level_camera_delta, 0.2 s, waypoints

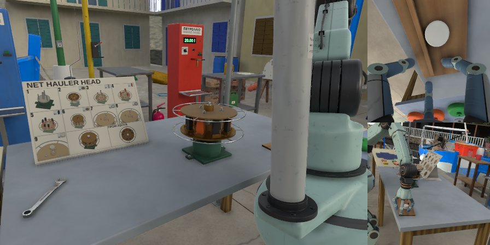R 622 381 980, 3 100 -5, 31 3 95, 63, tips 0 -40 142, 34 19 141, -34 20 142. Base. Camera 403, 1 31 95, 100 -2 0

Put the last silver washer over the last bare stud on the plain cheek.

R500501507500500500501t500500500i502501501m500500500
